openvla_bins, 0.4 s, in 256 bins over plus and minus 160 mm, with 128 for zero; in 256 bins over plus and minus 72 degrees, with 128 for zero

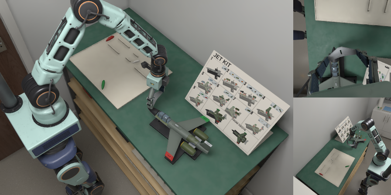R 46 0 1354, -1 60 80, 50 -69 52, 103. Base. Camera 1203, 0 -60 -80

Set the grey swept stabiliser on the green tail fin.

188 174 75 128 133 136 187 128 128 128
